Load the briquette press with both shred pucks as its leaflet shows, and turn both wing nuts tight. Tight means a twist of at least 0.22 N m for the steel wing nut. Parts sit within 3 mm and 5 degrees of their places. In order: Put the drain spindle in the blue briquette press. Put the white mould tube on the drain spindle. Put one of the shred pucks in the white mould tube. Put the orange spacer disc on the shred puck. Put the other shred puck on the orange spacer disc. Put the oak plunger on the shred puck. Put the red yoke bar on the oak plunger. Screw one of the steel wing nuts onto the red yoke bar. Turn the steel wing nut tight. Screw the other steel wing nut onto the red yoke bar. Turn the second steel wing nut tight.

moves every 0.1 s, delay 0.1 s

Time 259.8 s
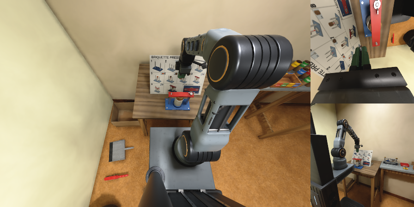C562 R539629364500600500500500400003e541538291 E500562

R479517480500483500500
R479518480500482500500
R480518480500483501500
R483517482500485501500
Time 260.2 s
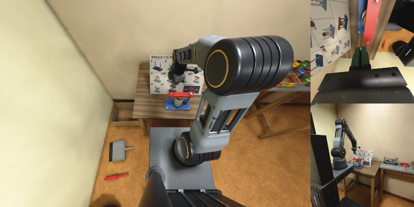C562 R530637356501600500527500404003e539537288 E500562

R486515485500487500500
R491515491500492500500
R496514497
R500508500
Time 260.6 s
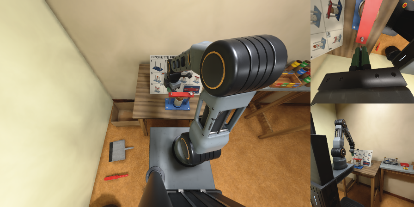C562 R524644350500600500542500409003e537537288 E500562

hold
R500500499
hold
hold
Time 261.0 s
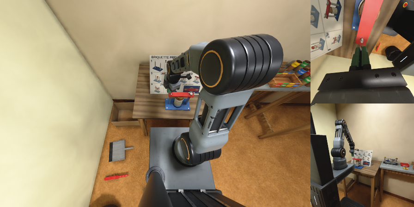C562 R524645350500600500542500409003e536537289 E500562

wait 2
R507504503
R512507504
R509509503
R503509501
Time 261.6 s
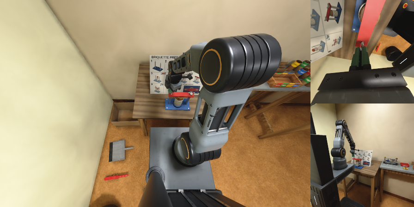C562 R527647351500600500542500409003e537538291 E500562

R500509500
R500508500
R500505500
hold
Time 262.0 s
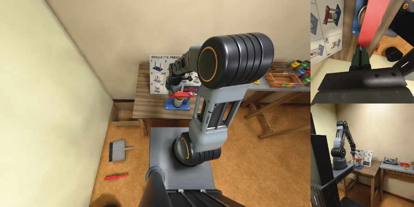C562 R528651351500600500542500409003e537539294 E500562

hold
R500501500500522500500
R500501500500544500500
R500501500500552500500
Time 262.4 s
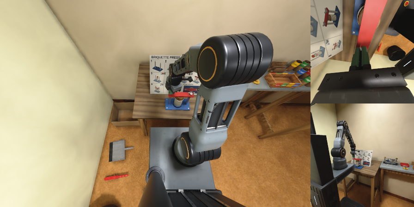C562 R528651351500600500530500404003e537539294 E500562

R500501500499552500500
R500501500499552500500
R500501500500553500500
R500501501500553500500
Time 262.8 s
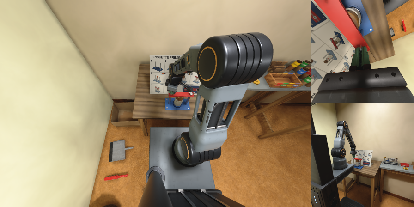C562 R528651351500600500453500412003e537539294 E500562

R500501501500553500500
R500501501500553500500
R500501501499552500500
R500502501499552500500
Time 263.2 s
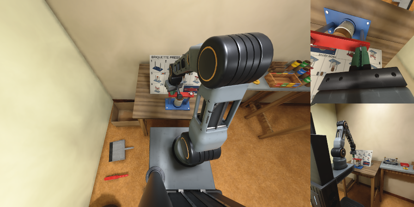C562 R528651351500600500404500472003e537539294 E500562

R500502501499553500500
R500502501499553500500
R500502501499553500500
R500502501499552500500
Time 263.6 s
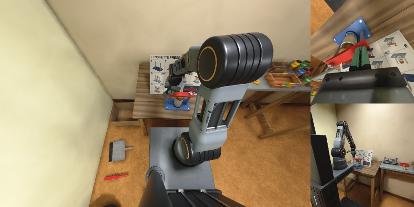C562 R528651351500600500413500549003e537539294 E500562

R500502501499552500500
R500502501500553500500
R500502500500553500500
R500502500500552500500
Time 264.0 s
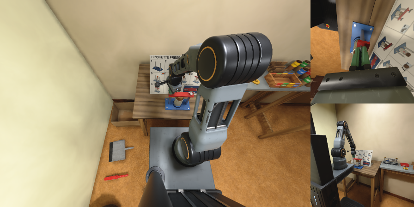C562 R528651351500600500474500597003e537539294 E500562

R500502500500553500500
R500502500500553500500
R500502500500553500500
R500502500500553500500
